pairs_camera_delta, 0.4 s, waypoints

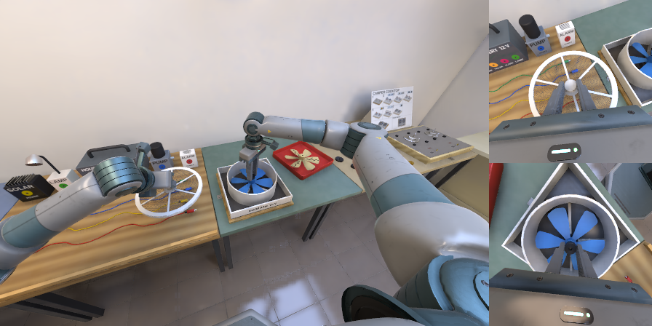R 34 57 752, -1 76 65, -60 52 -61, 29. L -284 79 604, -6 19 98, 100 -6 7, 31. Camera 610, 0 -76 -65

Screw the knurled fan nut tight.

R: position x=+1 y=+0 z=+0 rotation rx=-0.6 ry=+39.2 rz=+33.5 grip=-29 | L: position x=+0 y=+0 z=+0 grip=-10
